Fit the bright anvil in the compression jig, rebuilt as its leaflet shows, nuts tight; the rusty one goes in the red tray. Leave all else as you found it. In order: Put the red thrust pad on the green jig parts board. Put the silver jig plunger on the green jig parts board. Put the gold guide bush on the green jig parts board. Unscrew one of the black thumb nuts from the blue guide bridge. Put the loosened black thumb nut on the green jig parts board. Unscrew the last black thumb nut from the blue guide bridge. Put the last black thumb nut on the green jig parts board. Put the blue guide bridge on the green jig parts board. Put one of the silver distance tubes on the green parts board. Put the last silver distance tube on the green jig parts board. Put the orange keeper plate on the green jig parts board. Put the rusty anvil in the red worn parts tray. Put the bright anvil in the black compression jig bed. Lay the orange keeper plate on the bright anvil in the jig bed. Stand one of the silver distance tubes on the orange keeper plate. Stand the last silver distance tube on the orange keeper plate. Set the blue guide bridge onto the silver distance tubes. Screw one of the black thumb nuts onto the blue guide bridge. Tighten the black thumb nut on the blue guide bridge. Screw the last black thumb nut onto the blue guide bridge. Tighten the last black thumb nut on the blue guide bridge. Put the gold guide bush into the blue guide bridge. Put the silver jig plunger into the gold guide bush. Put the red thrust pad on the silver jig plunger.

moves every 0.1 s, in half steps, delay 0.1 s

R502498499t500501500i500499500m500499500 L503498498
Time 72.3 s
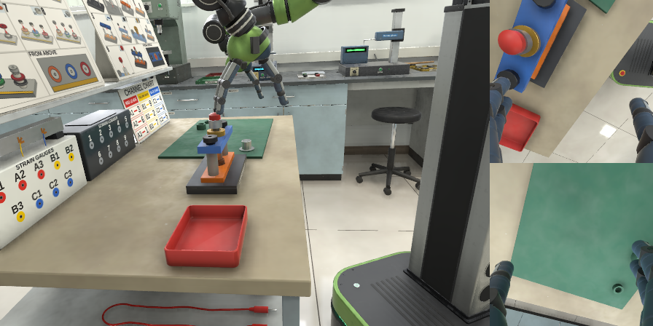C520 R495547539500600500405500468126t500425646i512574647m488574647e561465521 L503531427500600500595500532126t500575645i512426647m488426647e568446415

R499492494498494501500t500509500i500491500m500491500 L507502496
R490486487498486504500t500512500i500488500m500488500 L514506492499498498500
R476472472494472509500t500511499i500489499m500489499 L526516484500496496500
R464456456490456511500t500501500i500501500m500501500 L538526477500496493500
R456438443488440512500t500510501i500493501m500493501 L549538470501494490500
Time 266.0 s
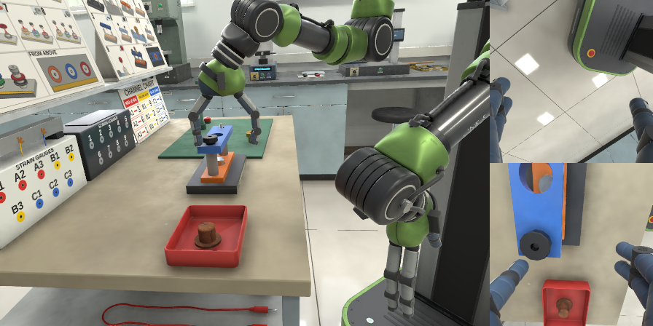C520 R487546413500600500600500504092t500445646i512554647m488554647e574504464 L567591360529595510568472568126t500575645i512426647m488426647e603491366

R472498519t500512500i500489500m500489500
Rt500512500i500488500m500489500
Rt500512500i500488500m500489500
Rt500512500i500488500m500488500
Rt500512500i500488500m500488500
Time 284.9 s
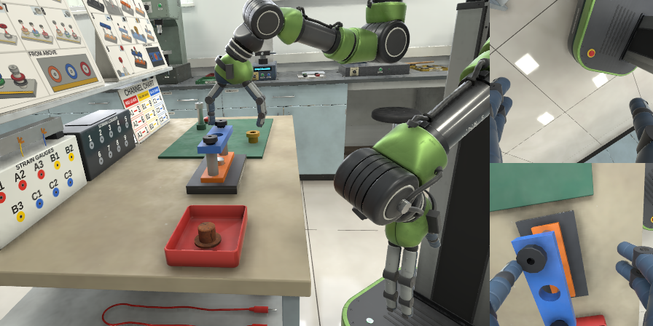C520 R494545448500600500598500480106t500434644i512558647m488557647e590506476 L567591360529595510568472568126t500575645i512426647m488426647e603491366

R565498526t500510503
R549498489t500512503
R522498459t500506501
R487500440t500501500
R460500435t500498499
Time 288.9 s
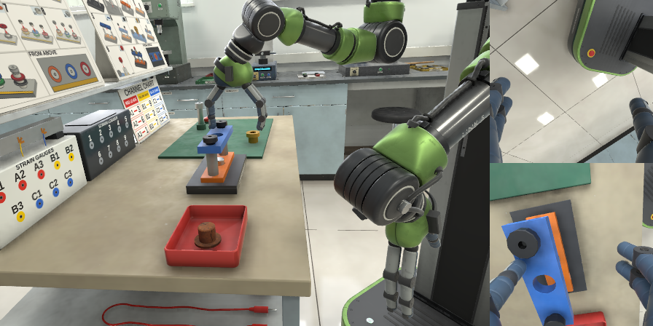C520 R493545442500600500598500479101t500440645i512558647m488557647e587506475 L567591360529595510568472568126t500575645i512426647m488426647e603491366

R542498565t500501500
R558500553t500505500
R564500529t500511502
R550498490t500512502
R522498459t500505501
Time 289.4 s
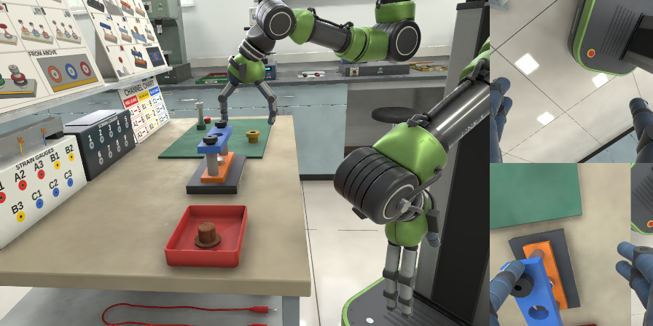C520 R502545453500600500598500479100t500440645i512558647m488557647e598506479 L567591360529595510568472568126t500575645i512426647m488426647e603491366

R487500440t500499500
R460500435
R445498449
R441498473t500491499
R458498512t500491499
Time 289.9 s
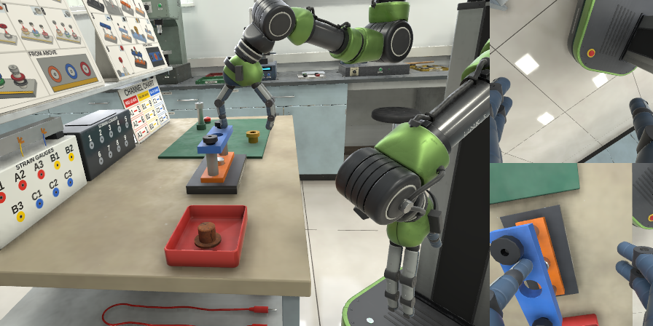C520 R497545441500600501598500479096t500444646i512558647m488557647e591506477 L567591360529595510568472568126t500575645i512426647m488426647e603490366

R483498541t500498500
R517498562
R542498565
R560500552t500504500
R566500528t500510502
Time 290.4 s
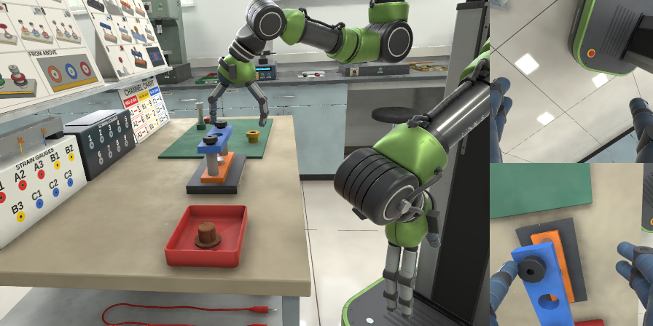C520 R496545451500600500598500479108t500432644i512558647m488557647e592506477 L567591360529595510568472568126t500575645i512426647m488426647e604491366

R549498489t500511502
R522498459
R487498440t500501500
R460500435t500498500
R445498452
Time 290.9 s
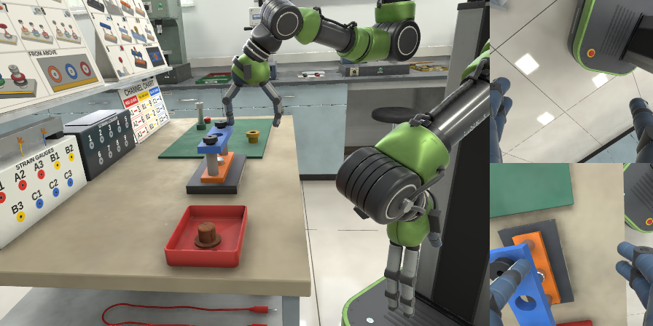C520 R503545446500600500598500479094t500447646i512558647m488557647e597506480 L567591360529595510568472568126t500575645i512426647m488426647e603490366

R440498471t500491499
R459498490t500491498
Rt500497499
Rt500501500
hold
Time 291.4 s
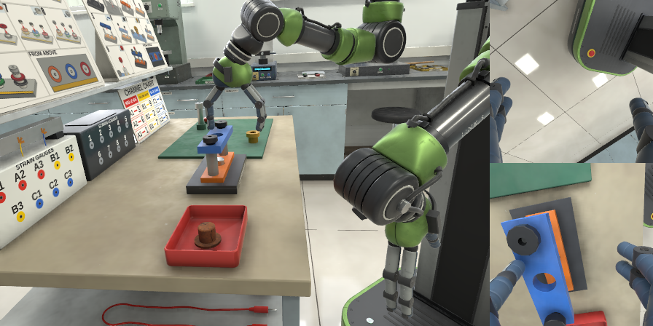C520 R493546440500600500598500479101t500439645i512558647m488557647e587506474 L567591360529595510568472568126t500575645i512426647m488426647e603491366

hold
R473500526500494500500t500504500i500496500m500496500
R449500550500488500500t500512500i500488500m500488500
R444500558500484500500t500512500i500488500m500488500
R458500547501484502500t500512500i500488500m500488500
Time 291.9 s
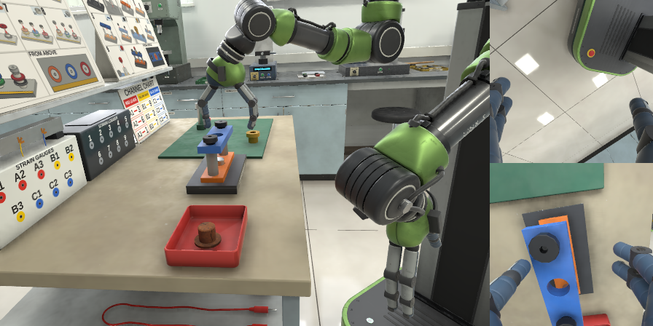C520 R488545446500600500599500483085t500448646i512551647m488550647e585506474 L567591360529595510568472568126t500575645i512426647m488426647e603491366

R478498525t500512500i500488500m500488500
Rt500512500i500488500m500488500
R501498502t500512500i500488500m500488500
Rt500512500i500488500m500488500
Rt500512500i500488500m500488500
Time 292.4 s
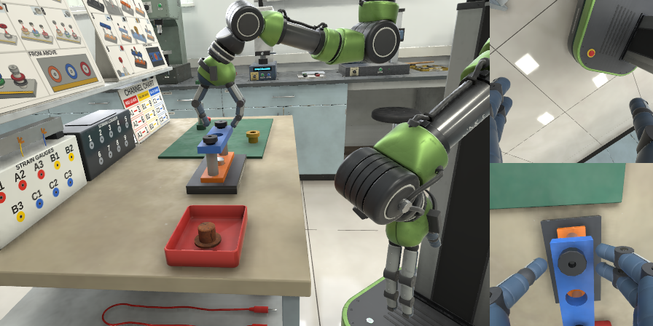C520 R484545450499600500599501489050t500466646i512533647m488533647e582506474 L567591360529595510568472568126t500575645i512426647m488426647e603491366

Rt500512500i500488500m500488500
Rt500512500i500488500m500488500
Rt500503500i500499500m500499500
Rt500509497i500495498m500494498
Rt500520491i500486494m500486494
Rt500529485i500478491m500477491
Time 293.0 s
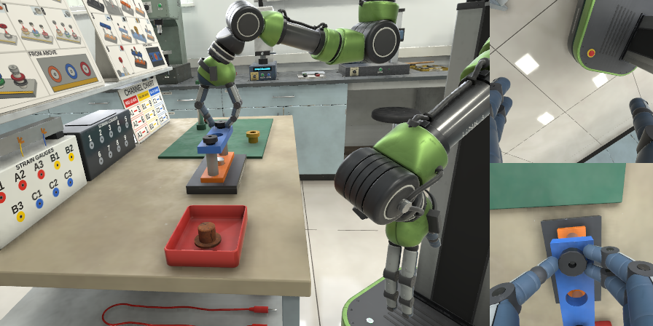C520 R483546450499600501599501489025t500478646i512521647m488521647e582506474 L567591360529595510568472568126t500575645i512426647m488426647e603491366

R503498501500504500500m500479491
R504496500498522501500t500528486i500478491m500478491
R504496500498542501500
R504496500500558500500
R504496500500560500500
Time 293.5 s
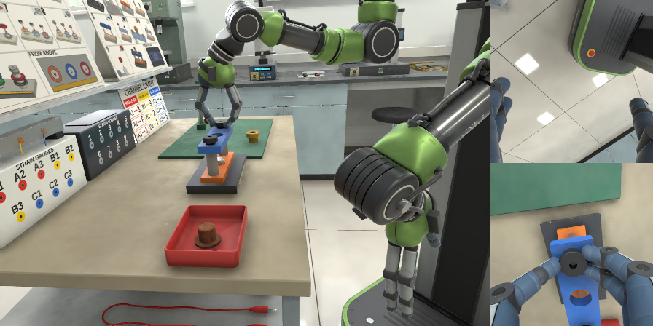C520 R483546450499600500597500478021t500481644i512519646m488519646e582506474 L567591360529595510568472568126t500575645i512426647m488426647e603491366

R504496500500542500500
hold
hold
R504496500501502502500
hold
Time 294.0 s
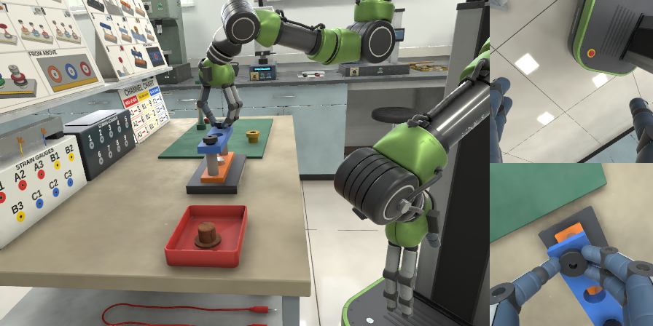C520 R483546450500600500588500452021t500481644i512519645m488519646e579505472 L567591360529595510568472568126t500575645i512426647m488426647e603491366

hold
R504496500500524500500
R504496500500546500500
R504496500500560500500
R504496500500560500500
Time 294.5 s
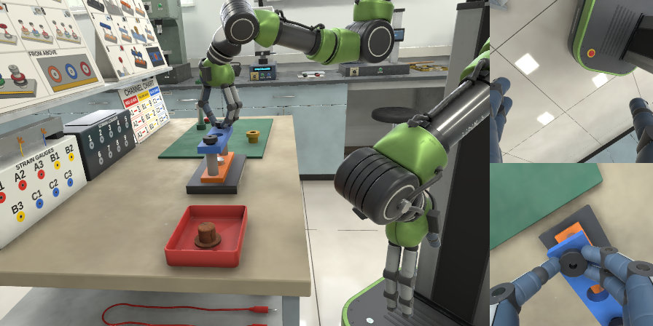C520 R483546450500600500581500442021t500481644i512519645m488519646e578505471 L567591360529595510568472568126t500575645i512426647m488426647e604491366

R504496500500542500500
R504496500500522500500
hold
hold
hold
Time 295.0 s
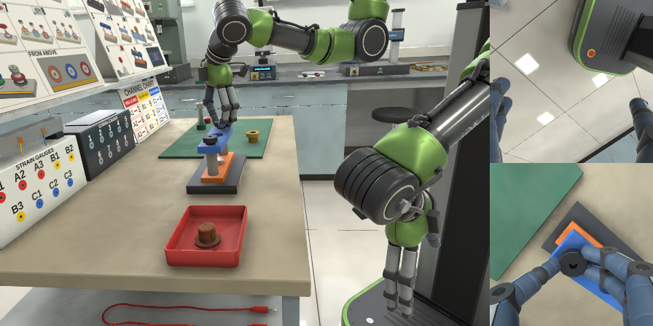C520 R483546451500600500562500421021t500481644i512519645m488519646e574504469 L567591360529595510568472568126t500575645i512426647m488426647e604491366

R504496500500524500500
R504496500500546500500
R504496500500560500500
R504496500500560500500
R504496500502544499500
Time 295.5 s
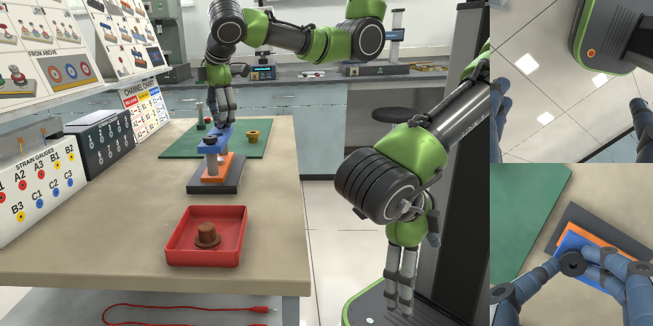C520 R484546451500600499544500410021t500481644i512519645m488519646e571503468 L567591360529595510568472568126t500575645i512426647m488426647e604491366

hold
R503496498
hold
hold
Rt500514495i500489497m500488496
Rt500500499i500499500m500499500
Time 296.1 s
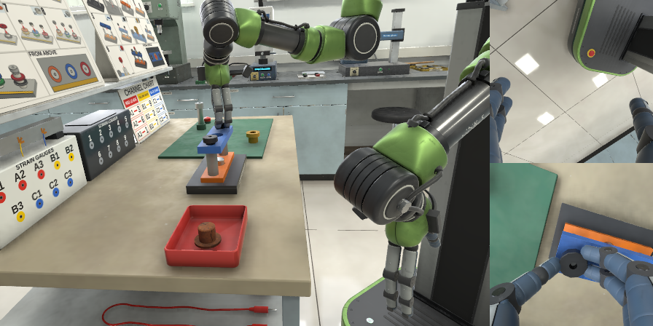C520 R484546451500600500526500403022t500480645i512519646m488520646e567503467 L567591360529595510568472568126t500575645i512426647m488426647e604491366

Rt500499500i500501500m500501500
Rt500498500i500503500m500502500
Rt500498500i500504500m500504500
Rt500493500i500509500m500508500
Rt500488500i500511500m500511500
Rt500490500
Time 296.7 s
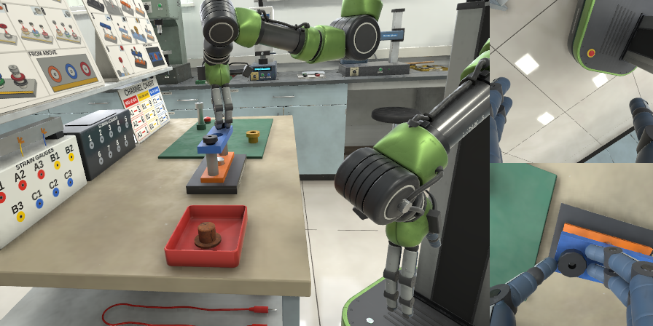C520 R484546450500600500526500403035t500474645i512526646m488526646e567502467 L567591360529595510568472568126t500575645i512426647m488426647e603491366

hold
Rt500499501i500502501
R500498500498492501500t500500501
R500498500498478501500
R502498499501466502500
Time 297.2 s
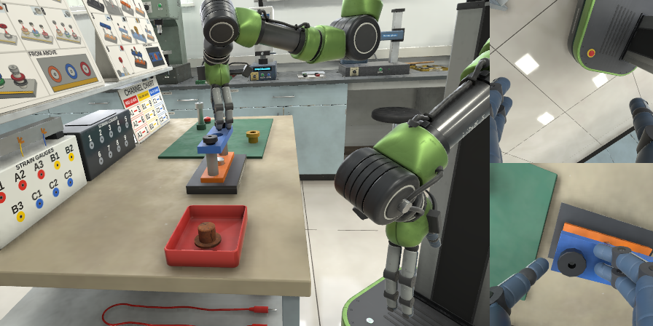C520 R484546450500600500528500404050t500466646i512533647m488533646e567503467 L567591360529595510568472568126t500575645i512426647m488426647e603491366

R502498499501460502500
R502498499501458502500
R502498499500458500500
R503498501500458500500
R503500501500460500500
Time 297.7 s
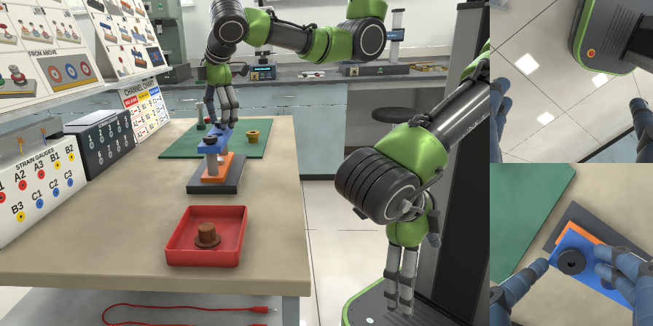C520 R483546450500600500556500417049t500466646i512533647m488533646e572504468 L567591360529595510568472568126t500575645i512426647m488426647e603491366

R503498501500460500500
R503498501500458500500
R503498501499458503500
R502500499499458503500
R502498499500458500500
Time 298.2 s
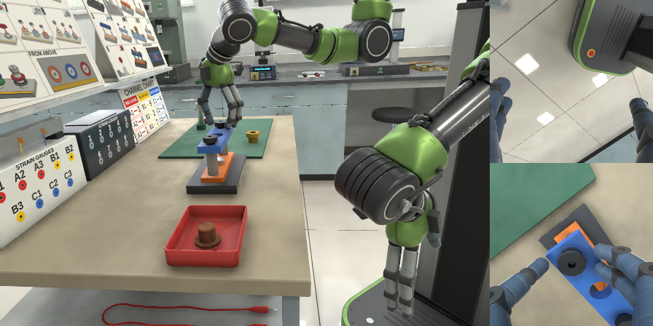C520 R484546450500600500580500440049t500466646i512533647m488533646e577505471 L567591360529595510568472568126t500575645i512426647m488426647e603491366

R501498502500458500500
R501498502500460500500
R501498502498460501500
R503498501500466500500
hold
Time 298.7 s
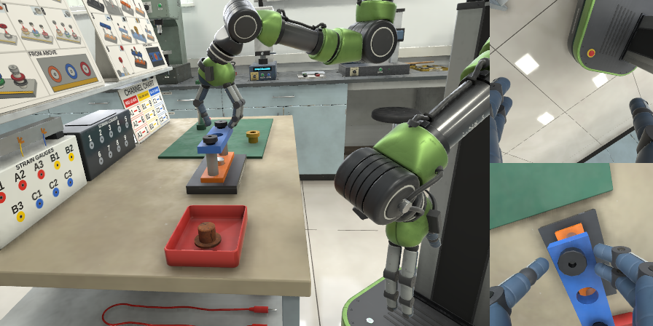C520 R483546450500600500595500468049t500466646i512533647m488533646e580505473 L567591360529595510568472568126t500575645i512426647m488426647e603491366

hold
hold
hold
Rt500509500i500491500m500492500
Rt500512500i500488500m500488500
Rt500513500i500487500m500488500
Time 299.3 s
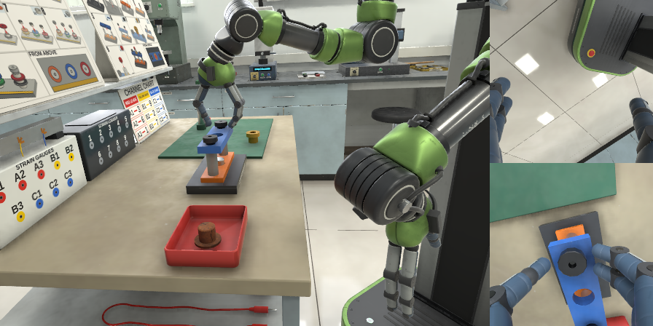C520 R483546450500600500597500474041t500470646i512529647m488529646e581505473 L567591360529595510568472568126t500575645i512426647m488426647e603491366

Rt500512500i500488500m500488500
Rt500506500i500494500m500495500
Rt500502499i500498499m500499500
Rt500513495i500490496m500492497
Rt500524488i500481492m500483493
Rt500532483i500475489m500477490
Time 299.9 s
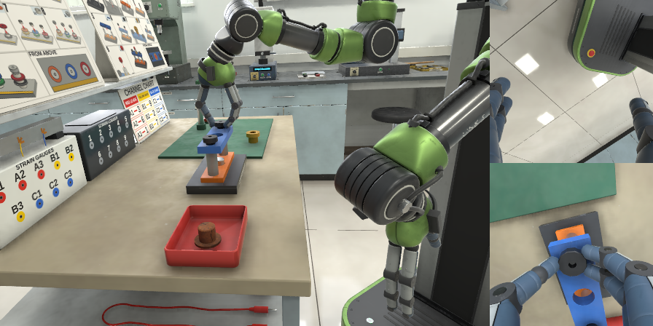C520 R483546450500600500596500474023t500479646i512519647m488519647e581505473 L567591360529595510568472568126t500575645i512426647m488426647e603491366

hold
Rt500529485i500475489
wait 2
R504498500499500503500
R504498500499512503500
R504498500500534500500
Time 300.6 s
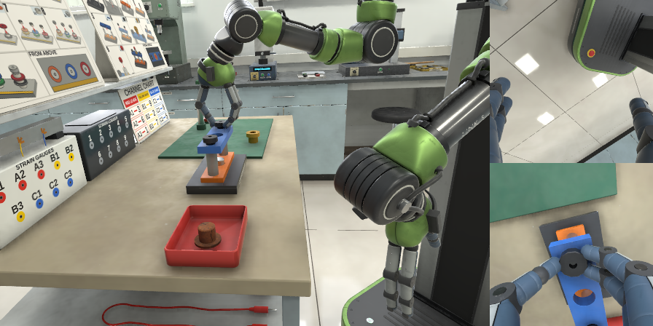C520 R483546450500600500596500473021t500481645i512519647m488519646e581505473 L567591360529595510568472568126t500575645i512426647m488426647e603491366

R504498500500554500500
R504498500500564500500
R504498500501556502500
R503496498501536502500
R500496496i500479491m500475490
